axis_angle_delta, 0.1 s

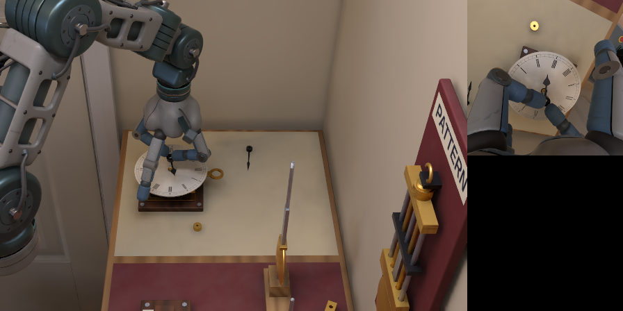R 383 301 812, -4 -10 -99, -98 19 2, 5, tips 0 -12 128, 107 0 151, 0 13 128, -107 0 151. Camera 685 -618 1768, -14 70 -70, 97 22 3

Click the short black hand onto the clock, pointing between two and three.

position: 0.0 -0.1 -0.9; rotation: -0.80 0.24 0.55 2.6; gripper: 0.0; thumb: 0.0 0.2 -0.2; index: 0.1 0.0 -0.1; middle: 0.0 -0.3 -0.3; ring: -0.1 0.0 -0.1
